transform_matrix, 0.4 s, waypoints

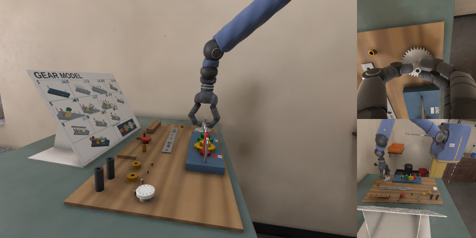R 442 -872 37, 1 0 -100, -97 26 -1, 12, tips 0 -18 159, 15 17 160, -15 16 160. Base. Camera 543 -32 272, 3 -97 -24, -100 -4 6
matrix: -0.260 -0.966 0.007 0.442 -0.966 0.260 -0.002 -0.872 0.000 -0.008 -1.000 0.037; gripper: 0.012; thumb: 0.000 -0.018 0.159; index: 0.015 0.017 0.160; middle: -0.015 0.016 0.160
base: 0.000 0.000 0.000

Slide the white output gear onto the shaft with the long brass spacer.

matrix: -0.260 -0.966 0.007 0.442 -0.966 0.260 -0.001 -0.873 0.000 -0.007 -1.000 0.038; gripper: 0.001; thumb: 0.000 -0.015 0.159; index: 0.015 0.013 0.160; middle: -0.015 0.008 0.160
base: 0.000 0.001 0.000
